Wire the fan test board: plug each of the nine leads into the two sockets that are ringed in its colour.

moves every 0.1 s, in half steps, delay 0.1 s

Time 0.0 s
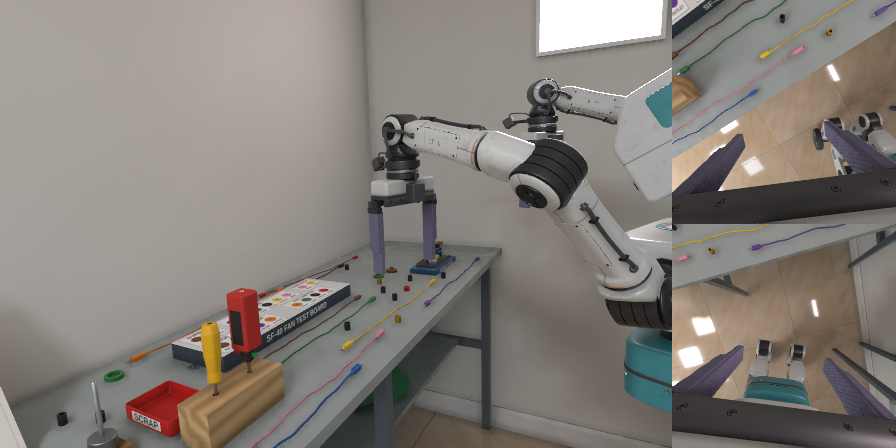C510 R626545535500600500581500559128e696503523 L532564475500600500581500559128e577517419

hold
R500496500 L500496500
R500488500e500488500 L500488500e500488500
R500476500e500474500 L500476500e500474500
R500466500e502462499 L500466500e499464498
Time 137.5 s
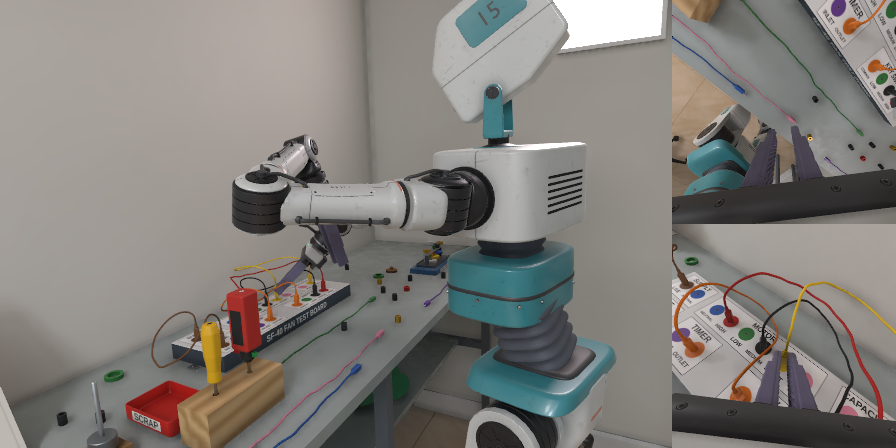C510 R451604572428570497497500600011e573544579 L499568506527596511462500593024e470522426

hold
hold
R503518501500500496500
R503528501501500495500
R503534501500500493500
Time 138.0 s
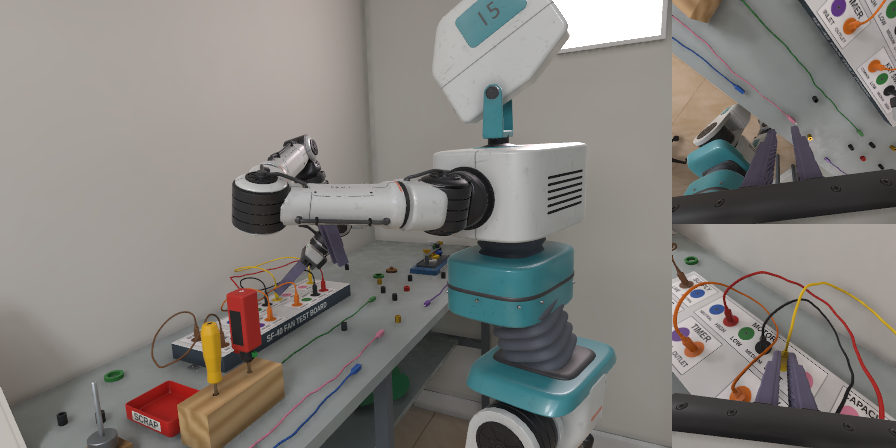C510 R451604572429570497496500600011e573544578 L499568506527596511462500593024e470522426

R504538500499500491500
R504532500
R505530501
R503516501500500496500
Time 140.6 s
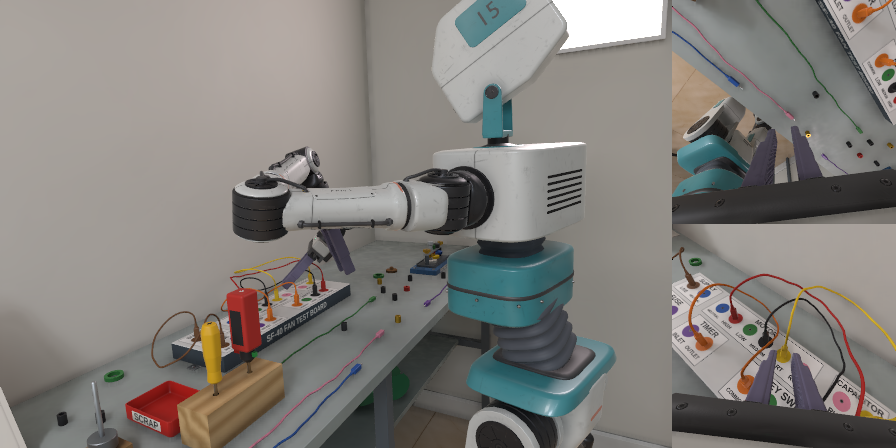C510 R461595572430571498499502600024e583536590 L505576508536591521454498589024e473527417

R580414506463534478500e542444535 L541568510524458467500
R576416506456542473500e535446523 L538572517522454471500
R574422507452544470500e531452516 L533574520516456476500
R578432509451546469500 L527572521510470485500
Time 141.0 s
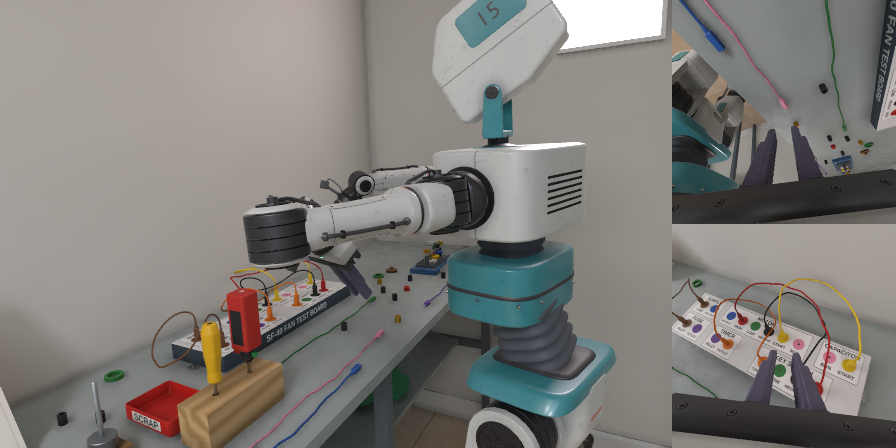C510 R478576574441581495527526593024e592524596 L513592511545575548428498570024e480531403

R586442511451546469500 L520564521505484492500
R594452516451546469500 L515548517
R601464517451546469500 L510534513502498499500
R605474519451544469500 L504518507
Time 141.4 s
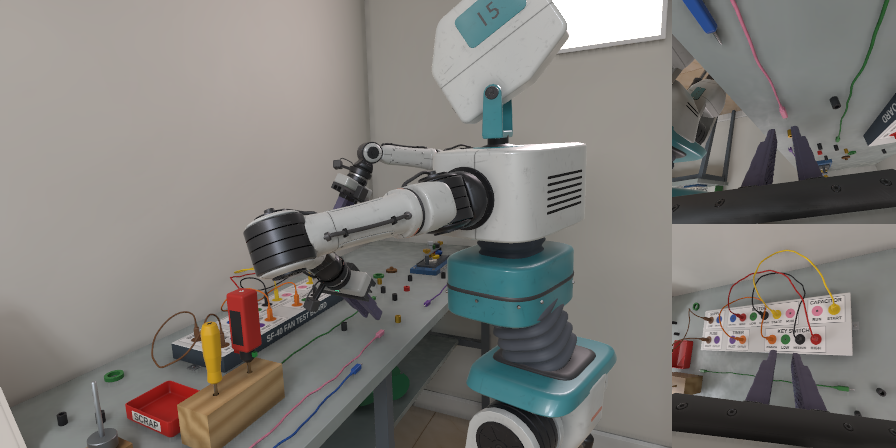C510 R498565577456588482564545563024e602520601 L518605515544571556421500561024e479535406

R607484520450544467500e570500523
R611496522451542464500
R612504524451540464500
R613522525450540463500
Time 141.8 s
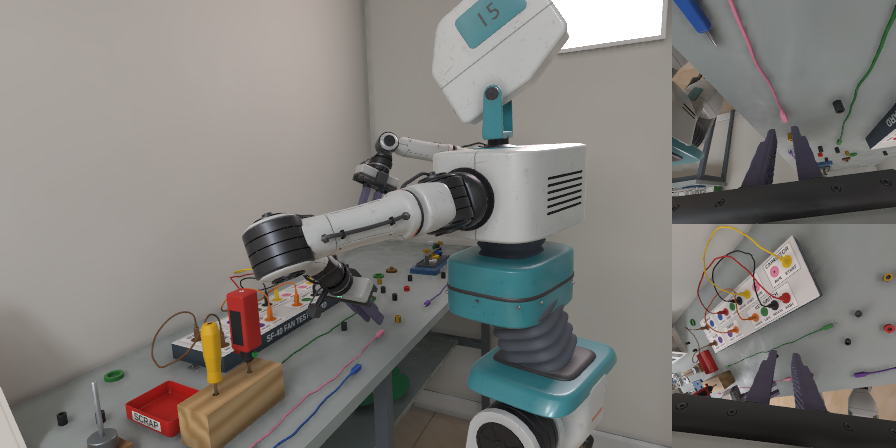C510 R522562582469587462589541521024e618522606 L518606515544570556421500561024e479536406

R610538525451538462500
R598558523454534462500
R585574521458528465500e548538502
R574570519467520473500
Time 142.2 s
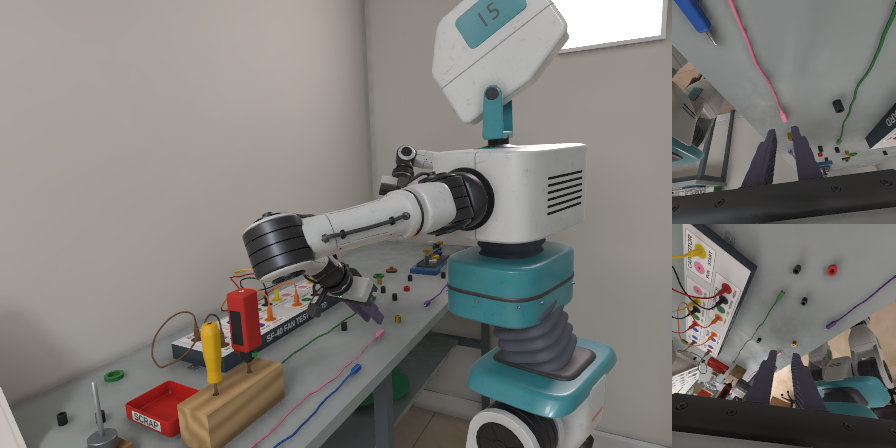C510 R544572587478577440598515484024e632530608 L518606515544570556421500561024e479535406

R566556517481512484500
R554536512492504491500
R539516507497502495500
R521506504
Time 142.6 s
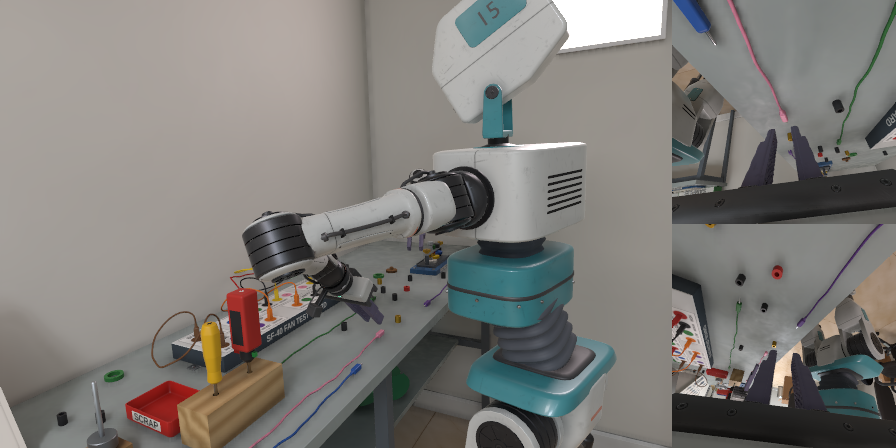C510 R557583590481571432597501475024e639534607 L518606515544570556421500561024e478535407

hold
hold
hold
hold
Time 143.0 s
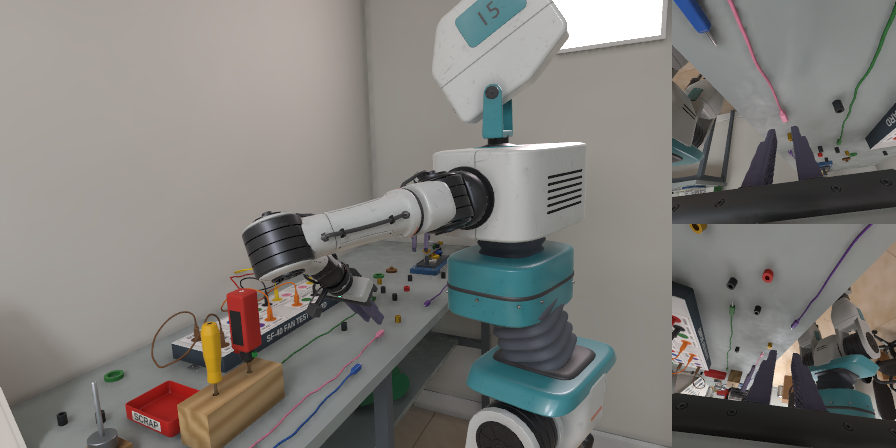C510 R559583591482571432597500474024e641534607 L518606515544570556421500561024e478535407

L512512516498500501500
L520526530
L517540525
L510546513
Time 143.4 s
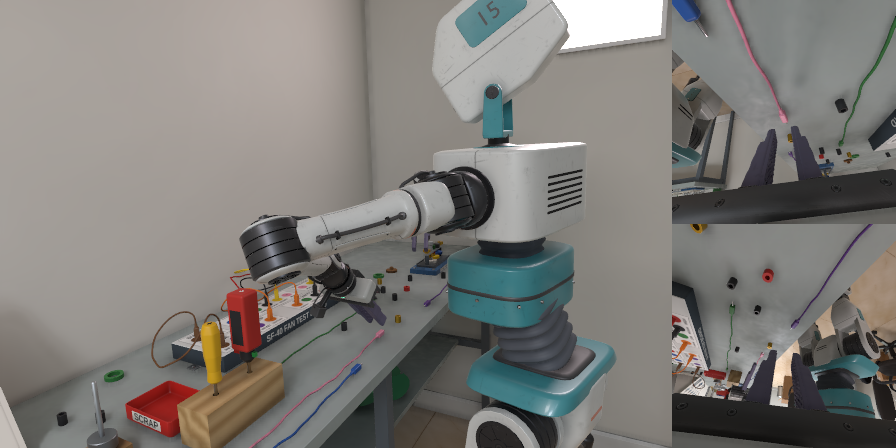C510 R559583591482571432597500474024e641534607 L520609518543571555421500561024e476538411

L504538502
L500528500
L498516501
hold
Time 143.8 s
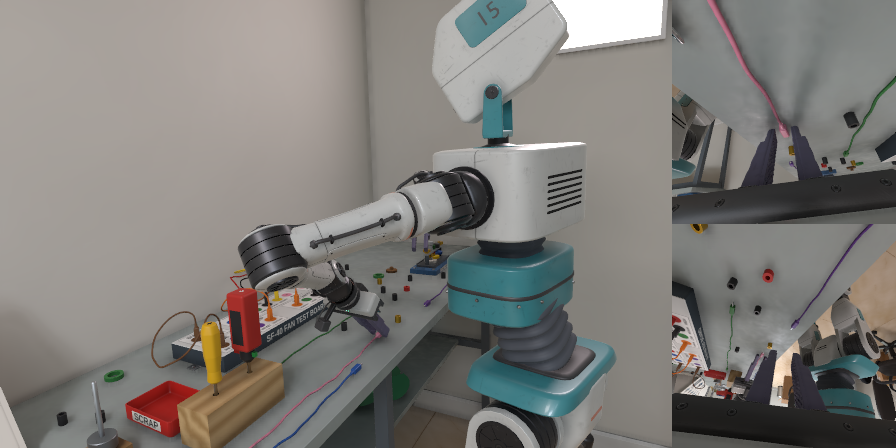C510 R559583591482571432597500474024e641534607 L521618520543571556421500561024e475541415

L502504499500500500500
L502504499500500500476
hold
hold
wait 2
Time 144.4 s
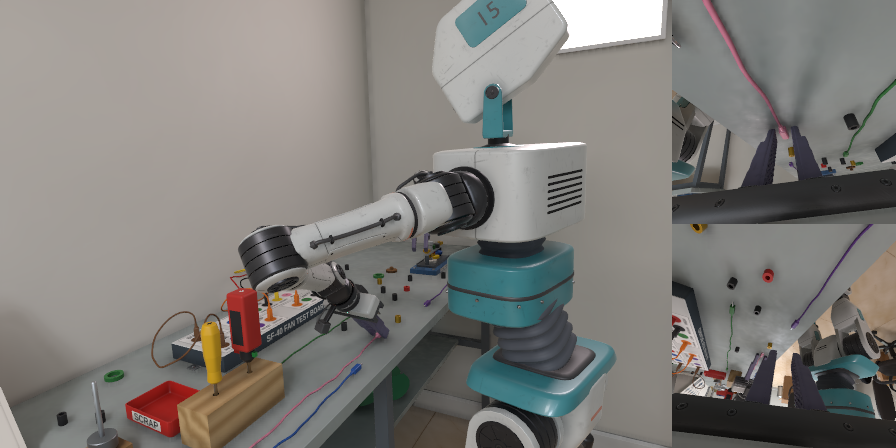C510 R559583591482571432597500474024e641534607 L521618520543571556421500561024e475541415

L500504500
hold
hold
L503480505
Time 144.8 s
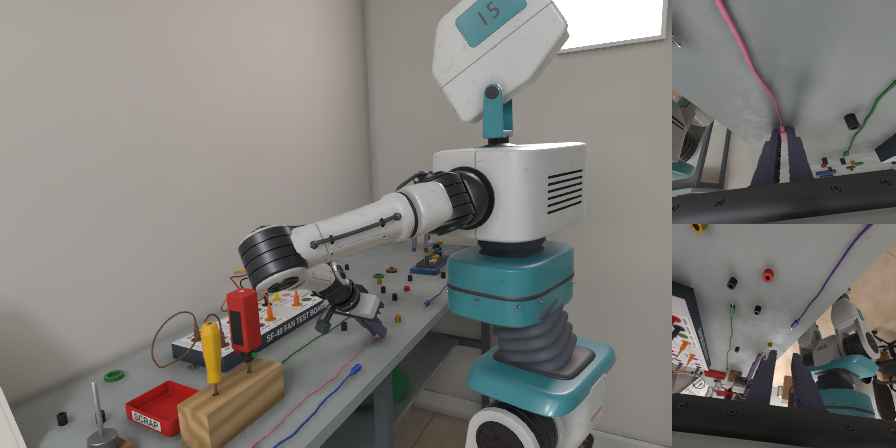C510 R559583591482571432597500474024e641534607 L521618520543571556421500561011e475541415

L506452510
L509420518500502504500
L514398527502506508500e490472518
L518388534506516517500e482466536
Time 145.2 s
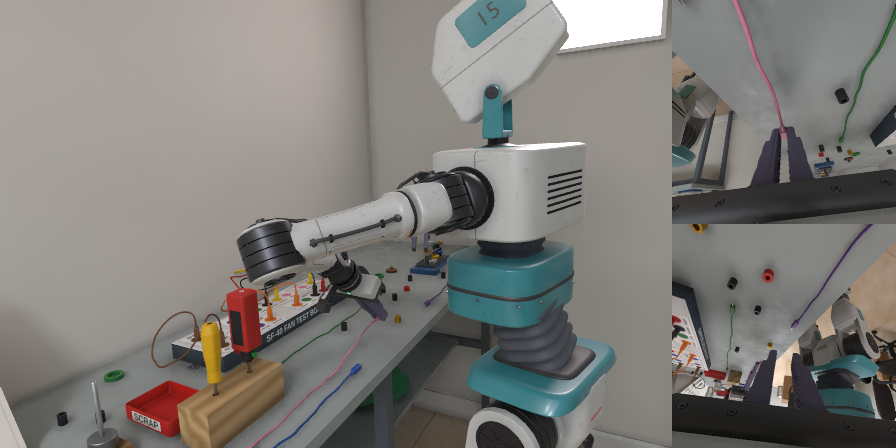C510 R559583591482571432597500474024e641534607 L523605523542572556422498562011e474539415

L519388540506524526500e476464561
L520392549509530534500
L521396555509534539500
L516402565509534542500
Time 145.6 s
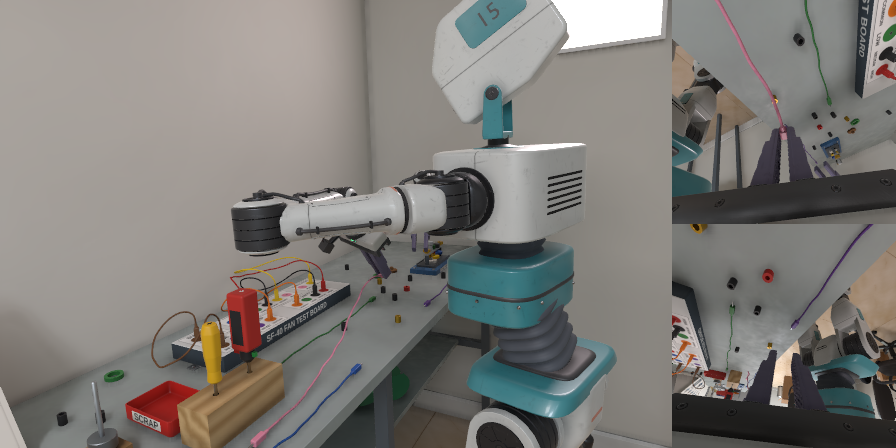C510 R559583591482571432597500474024e641535607 L527577534534579551441475577011e468528434

L507412578507534543500
L493432593507534543500e510436622
L476454603508534544500e521448613
R500500500 L445474598507534547500e523462584
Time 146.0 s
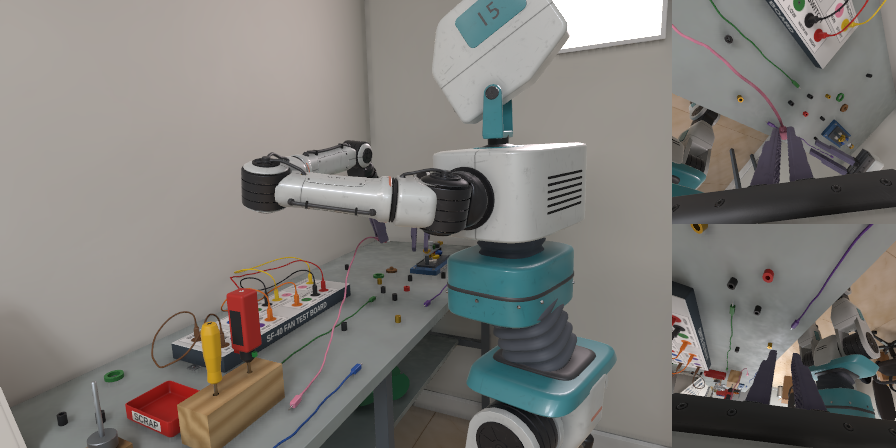C510 R559583591482571432597500474024e641534607 L527563551522585548470459586011e468517455

L414490586506536550500
L389500568504536554500
L376504553503536556500
L371508542502536557500e504492507
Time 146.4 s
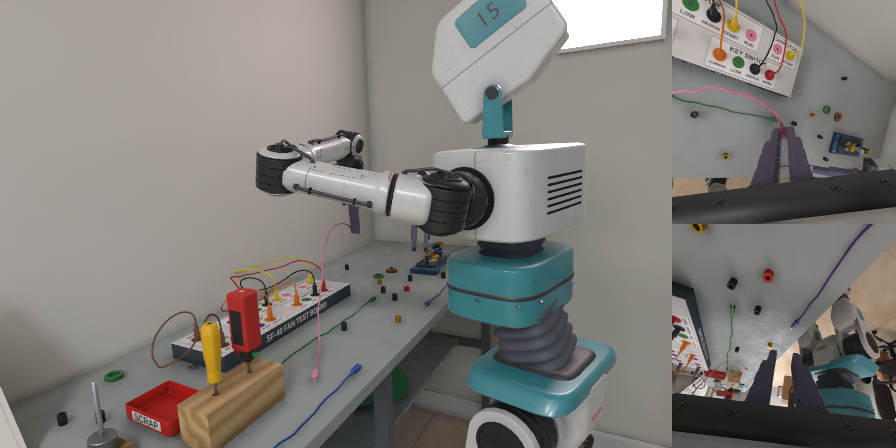C510 R559583591482571432597500474024e641534607 L504560570498588547518454587011e473511471

L369514534499536561500e502496503
L367522531498534562500e500500500
L370534529498532562500
L381552527497528560500
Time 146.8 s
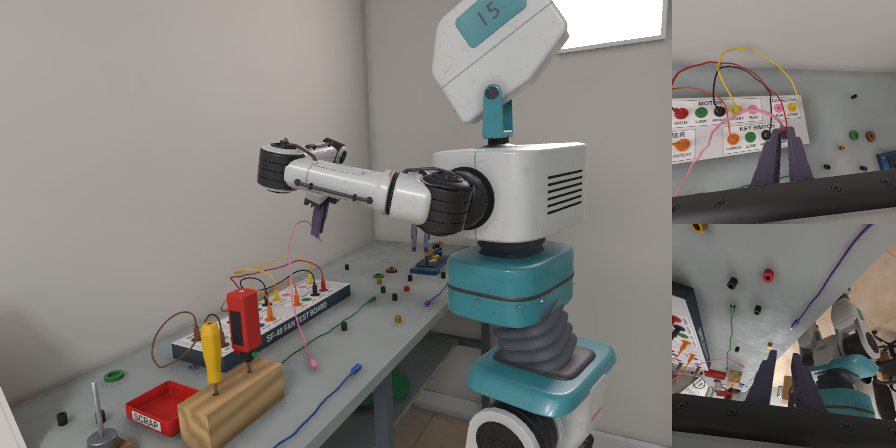C510 R559583591482571432597500474024e641534607 L479563576475584548554470579011e473510472

L397574522494524557500
L427596514495518543500e495540508
L455612506498512527500e496548509
L476608503499506514500e498554513
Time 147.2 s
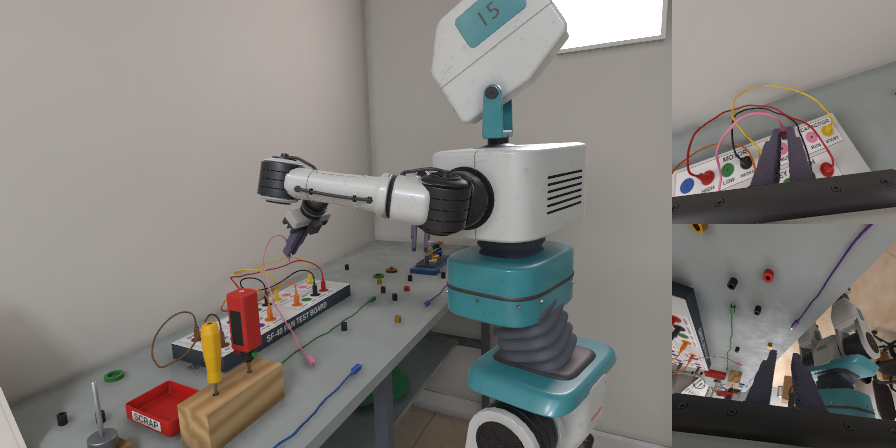C510 R559583591482571432597500474024e641535607 L459583581453572551573498569011e473519475

L488596500e500550512
L495572499
L499548498
L501524497
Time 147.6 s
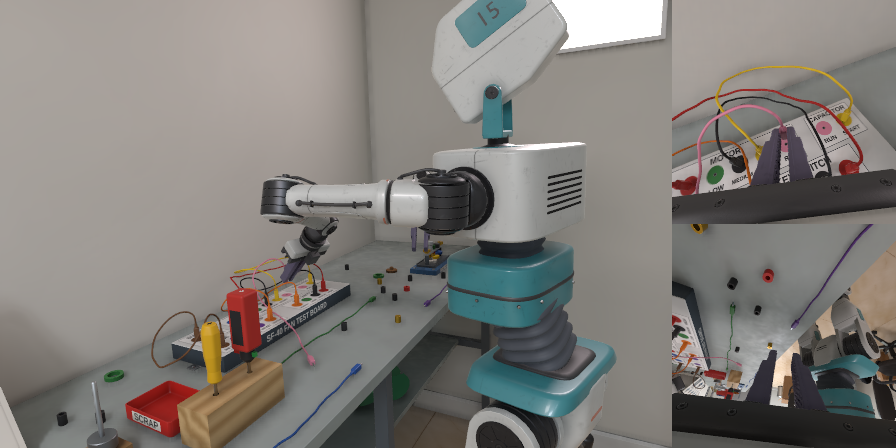C510 R559583591482571432597500474024e641534607 L457598581452571552573500568011e473527477

L501508497500500500500
hold
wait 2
L502506499
L502512499
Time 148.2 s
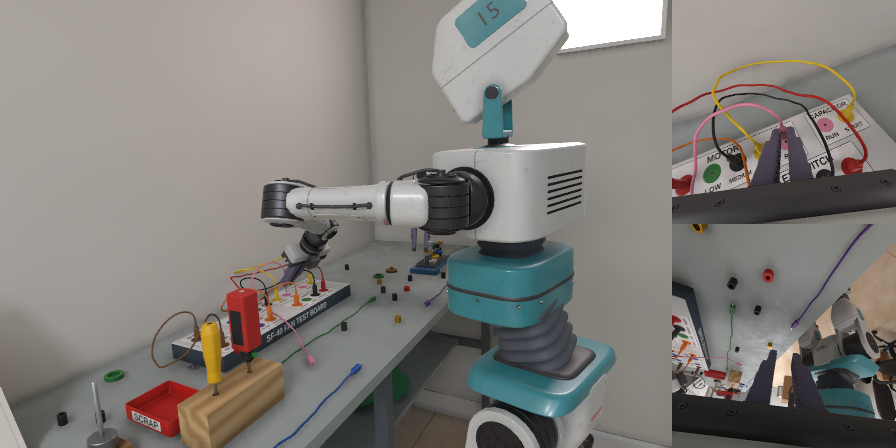C510 R559583591482571432597500474024e641534607 L457600581452571552573500568011e473529477

L502514499
L500512500
L500514500
L500516500
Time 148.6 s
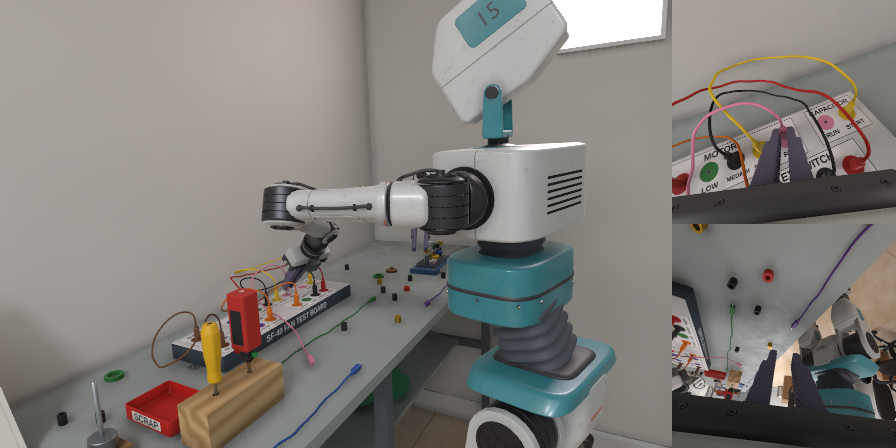C510 R559583591482571432597500474024e641534607 L457603581452571552573500568011e473531477

L502512499
hold
hold
hold
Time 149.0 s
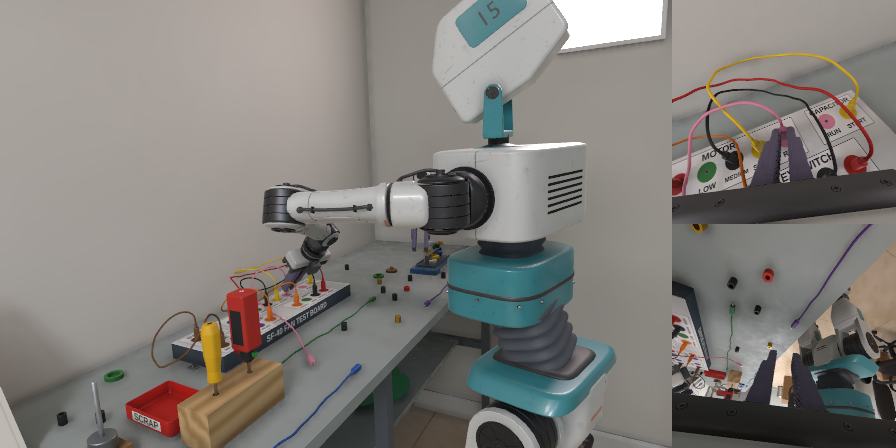C510 R559583591482571432597500474024e641534607 L457604581451570552573500568011e473531477

L502518499498500497500
L502530499495500496500
L503534498495500496500
L502538496494500494500
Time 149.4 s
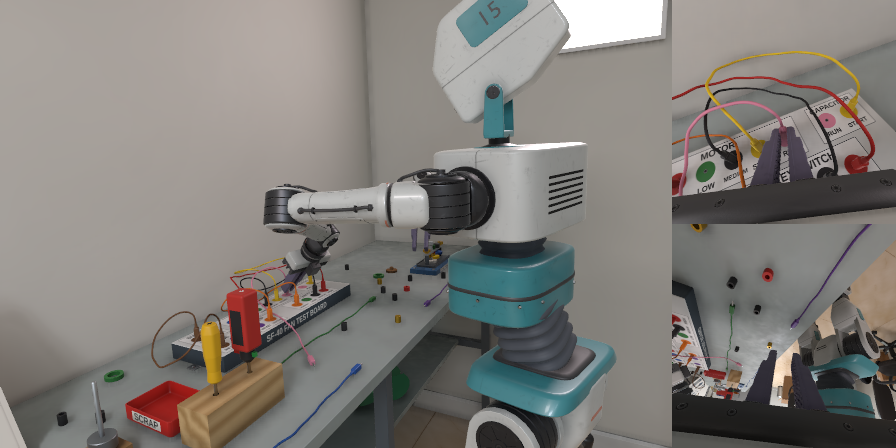C510 R560583590482571432597500474024e641534607 L457605581451570552573500568011e473532478

L502536496
L502528496e502500503
L502514496498500497500e500494500
L502500499499500498500
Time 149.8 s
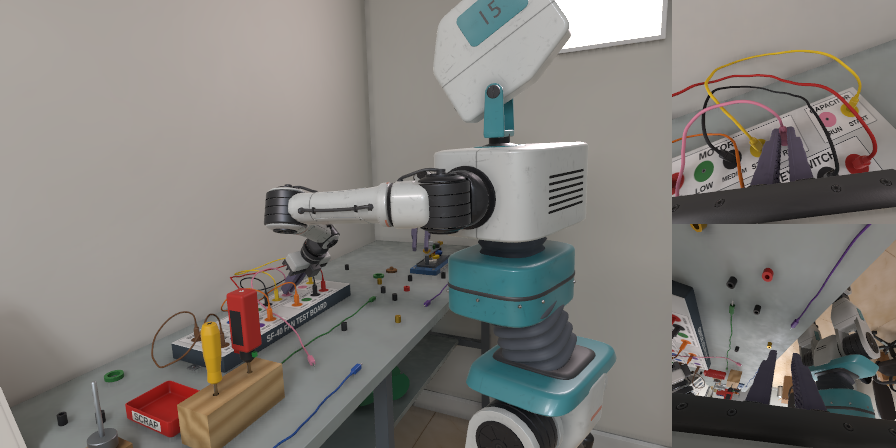C510 R560583591482571432597500474024e641534607 L457606581452571552573500568011e473532478

L502496499
L502496499500500500500
hold
hold
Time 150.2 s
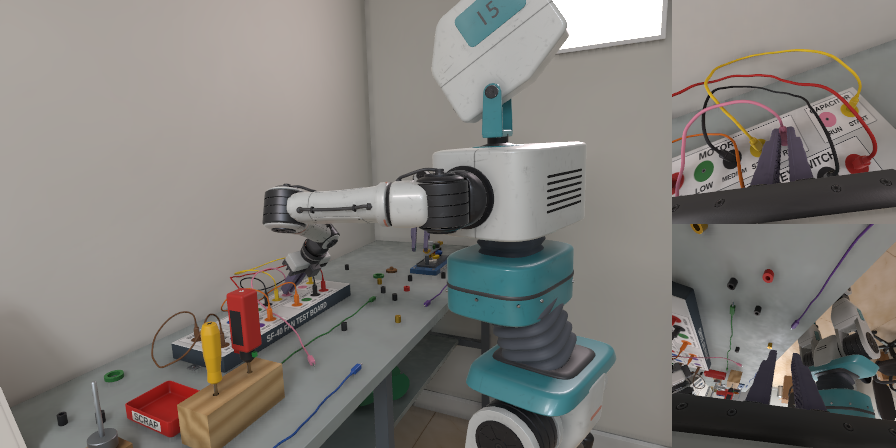C510 R559583591482571432597500474024e641534607 L457606581452571552573500568011e473532478

L502496499500500500513
hold
hold
hold
hold
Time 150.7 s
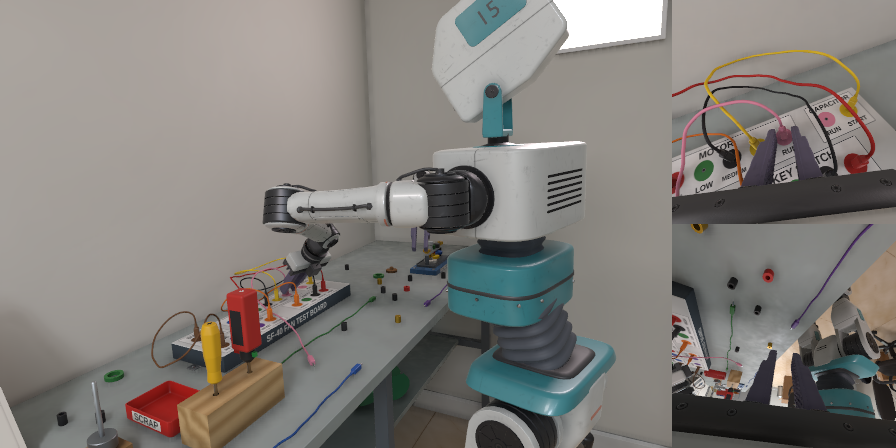C510 R559583591482571432597500474024e641534607 L457605581452570552573500568024e473531478

hold
hold
hold
L511482487
L526462473
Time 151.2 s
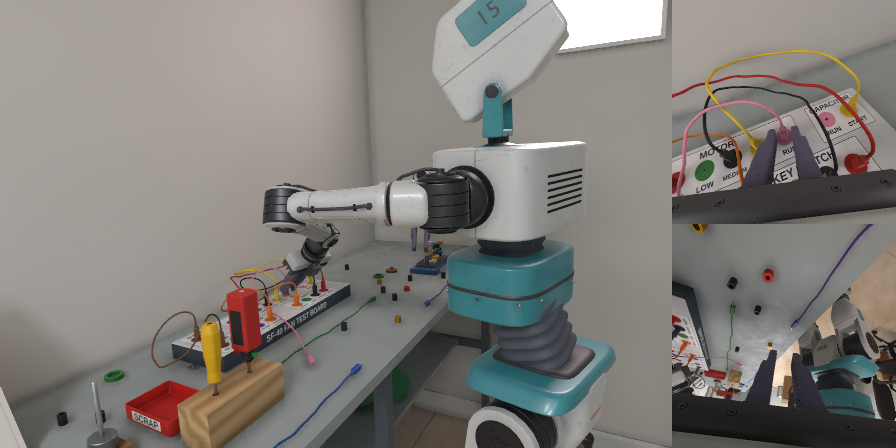C510 R559583591482571432597500474024e641534607 L458605580451571552573500568024e473531478

L543440458501496495500
L553426448503490486500e487458459
L555422448508476470500e490454460
L556428453512462453500
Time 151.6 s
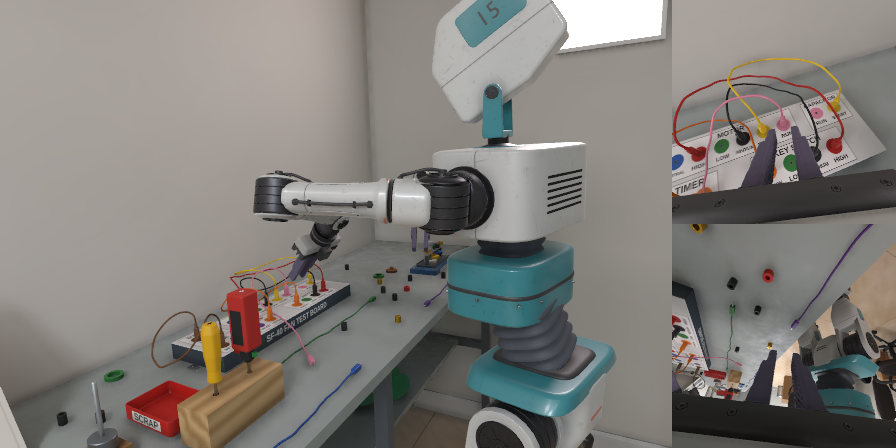C510 R559583591482571432597500474024e641534607 L467591571454573551569493572024e471525470

L553430456512456446500
L551432460513456443500
L554432465512456442500
L558432465511458440500
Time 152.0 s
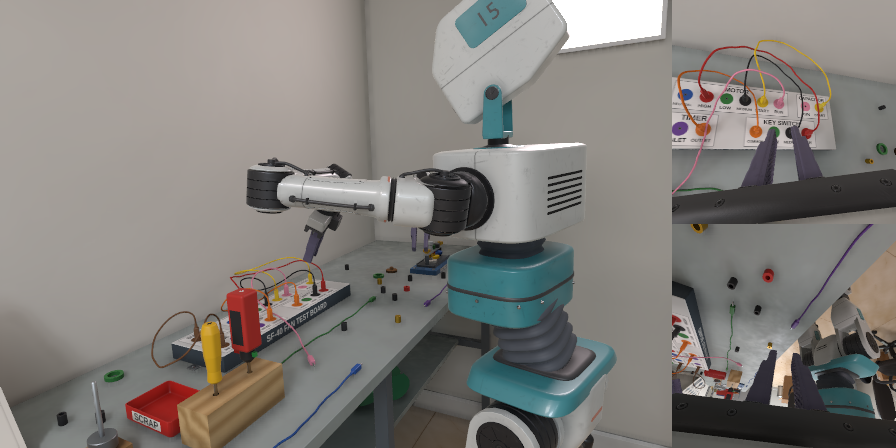C510 R559583591482571432597500474024e641535607 L479575561470583547533463587024e469519462

L561430466510460438500e497482464
L563430465507462438500e497484460
L569428463506466436500e498492462
L572428461502468433500e498498462
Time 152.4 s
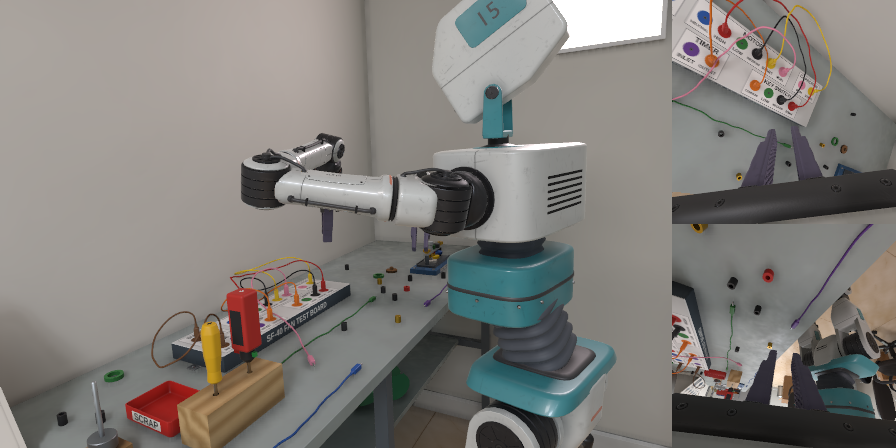C510 R559583591482571432597500474024e641534607 L493560554496588547487453587024e468516454

L575426458497470432500e498500462
L576424455494474431500e499502463
L577418454491480431500e500502465
L577414454488484433500
